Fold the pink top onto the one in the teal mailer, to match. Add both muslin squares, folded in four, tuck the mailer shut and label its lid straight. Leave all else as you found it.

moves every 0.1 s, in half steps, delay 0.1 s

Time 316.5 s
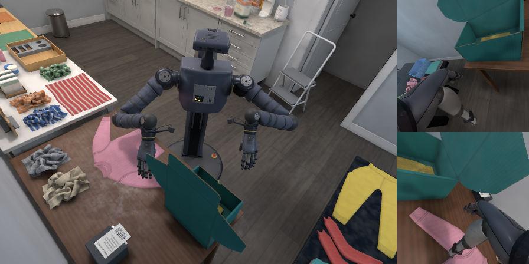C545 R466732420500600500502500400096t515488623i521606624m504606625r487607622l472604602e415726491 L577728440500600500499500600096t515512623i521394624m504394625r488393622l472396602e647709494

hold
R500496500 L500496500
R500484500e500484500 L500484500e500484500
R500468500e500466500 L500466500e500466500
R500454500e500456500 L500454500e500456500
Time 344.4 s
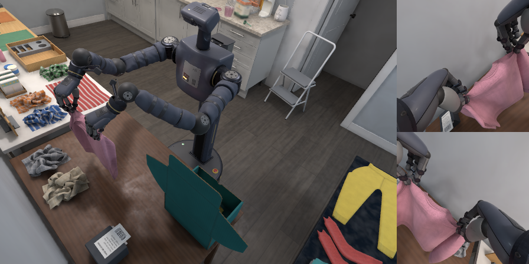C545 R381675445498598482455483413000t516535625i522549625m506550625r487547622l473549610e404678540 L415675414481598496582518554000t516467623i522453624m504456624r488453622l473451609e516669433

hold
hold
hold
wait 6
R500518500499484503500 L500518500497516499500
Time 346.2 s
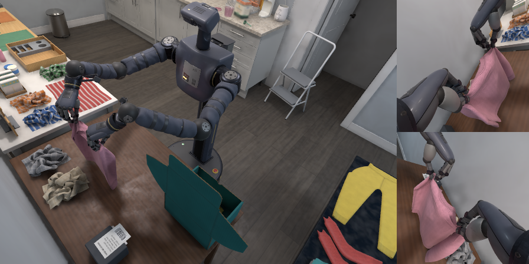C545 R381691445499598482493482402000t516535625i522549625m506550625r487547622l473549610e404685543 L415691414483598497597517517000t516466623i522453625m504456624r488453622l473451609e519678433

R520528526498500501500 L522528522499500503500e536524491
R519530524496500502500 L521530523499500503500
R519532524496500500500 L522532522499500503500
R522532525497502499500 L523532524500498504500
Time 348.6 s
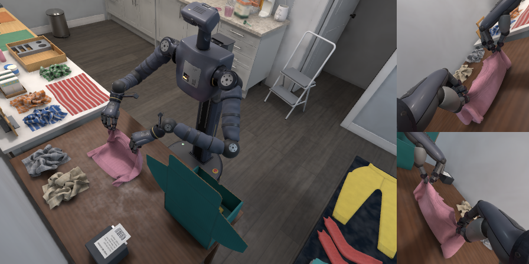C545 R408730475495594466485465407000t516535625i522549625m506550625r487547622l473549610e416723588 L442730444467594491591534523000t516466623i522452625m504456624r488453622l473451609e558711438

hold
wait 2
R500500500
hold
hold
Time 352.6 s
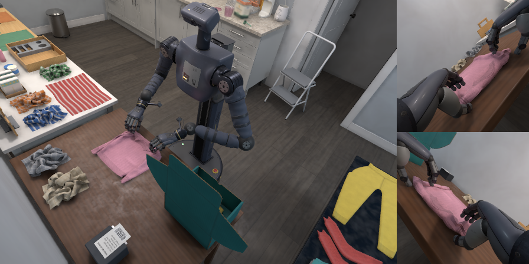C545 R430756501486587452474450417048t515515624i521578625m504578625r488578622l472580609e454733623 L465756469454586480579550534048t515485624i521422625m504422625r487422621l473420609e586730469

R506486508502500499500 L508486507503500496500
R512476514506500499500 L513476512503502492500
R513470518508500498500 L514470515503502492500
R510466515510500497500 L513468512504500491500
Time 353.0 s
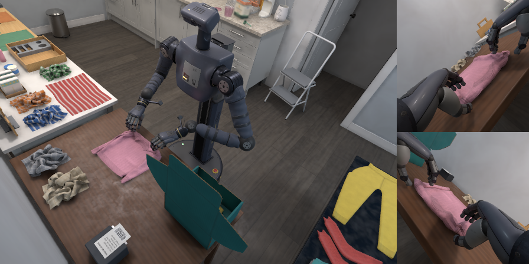C545 R432753503486588454474452416047t515516625i521578625m504578625r488578622l472580609e454733624 L467753470456588482581548534047t515484625i521422625m504423625r487422621l473420609e587728467

R494458505515504495500 L506458495506496486500
R479448497521506492500 L500448478510492479500
R472444494524508490500 L497444472511492477500
R471444492525508492500 L497444472511494477500e436486449
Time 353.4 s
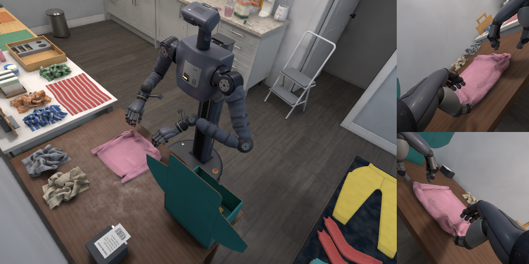C545 R430742505489594466469465412047t515516625i521578625m504578625r488578622l472580609e444734616 L469742469468594486585535540047t515484625i521422625m504423625r487422621l473420609e578727459

R472444494523508493500 L497444472512492478500e431482452
R472444494522508491500 L496444470512492478500
R465448489521508492500 L491448464509492482500
R456456484517506494500 L486454455508492485500
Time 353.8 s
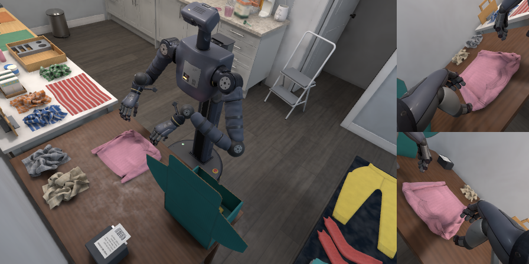C545 R425732504493598481463480409047t515516625i521578625m504578625r488578622l472580609e433733602 L469732464482598491587520546047t515484625i521422625m504423625r487422621l473420609e567724451

R452458480515506495500 L484458450508492485500
R452458480514508493500 L485458449509494487500
R452458480514508493500 L484458450507494487500
R454460480513508495500 L486460454507492487500
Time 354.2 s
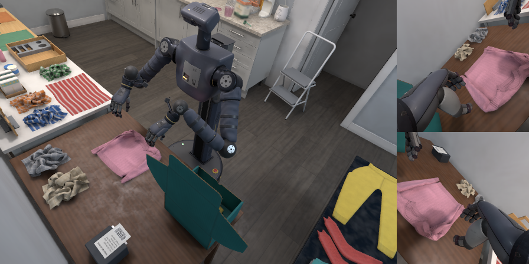C545 R414721500498600495456495410047t515516625i521578625m504578625r488578622l472580609e420726582 L466721452495600498586506551047t515484625i521422625m504423625r487422621l473420609e553717443

R471474488508504498500 L492474471
L497490490
hold
hold
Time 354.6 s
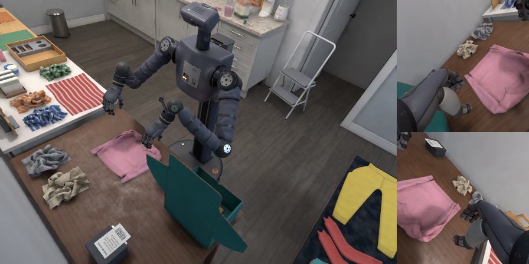C545 R409717498500600500454500411047t515516625i521578625m504578625r488578622l472580609e417723577 L465717447499600500584500554047t515484625i521422625m504423625r487422621l473420609e549714441

R512514494500486500500
R525528487500472500500
R531534486500466500500
R534534487500464500500
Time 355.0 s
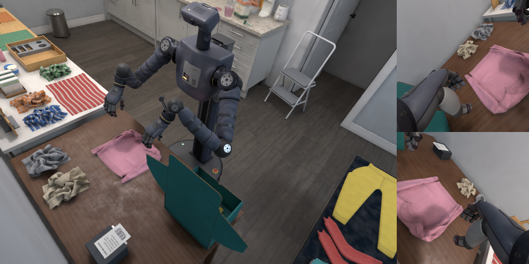C545 R412720497500600500463500407047t515516625i521578625m504578625r488578622l472580609e418724579 L465717447499600500584501554047t515484625i521422625m504423625r487422621l473420609e549714441

R532532488499466498500
R531532486499466498500
R531532486500466500500
R531532486498466501500
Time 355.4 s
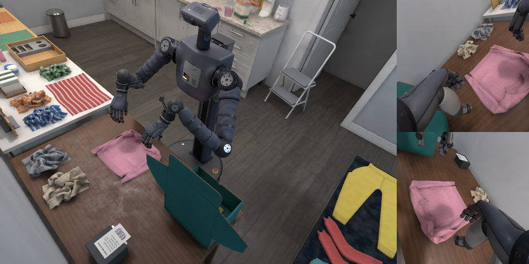C545 R420728493500600500492500400047t515516625i521578625m504578625r488578622l472580609e420726581 L465717447499600500584501554047t515484625i521422625m504423625r487422621l473420609e549714441

R531532486498466501500
R531532486500466500500 L500500500
R531532486499464498500
R531532486499464498500
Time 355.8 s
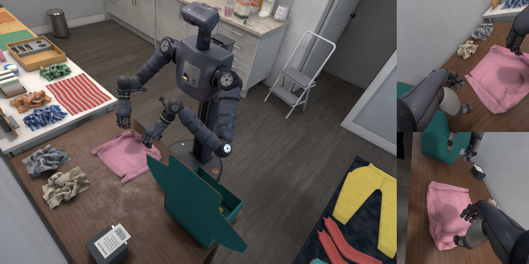C545 R427735490500600500518500402047t515516625i521578625m504578625r488578622l472580609e421727581 L465717447499600500584501554047t515484625i521422625m504423625r487422621l473420609e549714441

R525536487501466497500
R519536488503468496500
R519538488503468496500
R519538488500466496500
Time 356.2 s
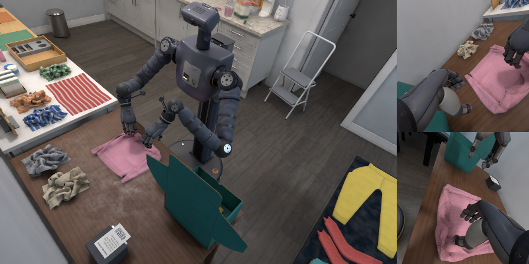C545 R431742488501600501540500408047t515516625i521578625m504578625r488578622l472580609e421727579 L465717447499600500584501554047t515484625i521422625m504423625r487422621l473420609e549714441

R517538489502466495500
R515536490503470496500
R510536493501482497500
R504538498
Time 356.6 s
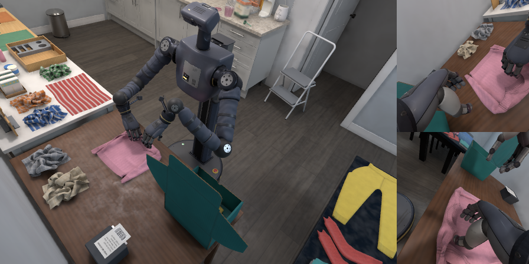C545 R435751485504600503563500422047t515516625i521578625m504578625r488578622l472580609e422728575 L465717447499600500584501554047t515484625i521422625m504423625r487422621l473420609e549714441

R501538502500498500500
R498534501
R498520501
R500506500
